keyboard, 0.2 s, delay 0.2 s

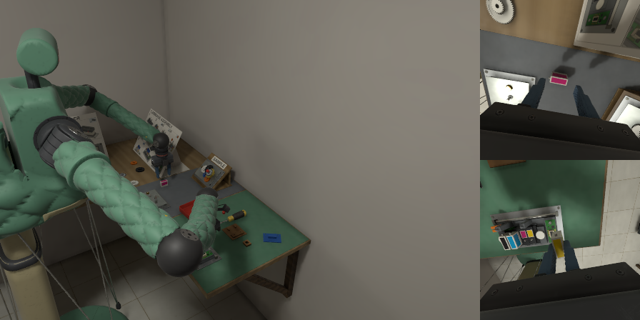R -90 1040 1167, 0 100 0, 67 0 -74, 16. L -381 1103 1763, 0 100 0, 83 0 56, 56. Base. Camera 1177, 2 49 87, 100 -4 0

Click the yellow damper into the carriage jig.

R> a17 f22 w20 e2 x15
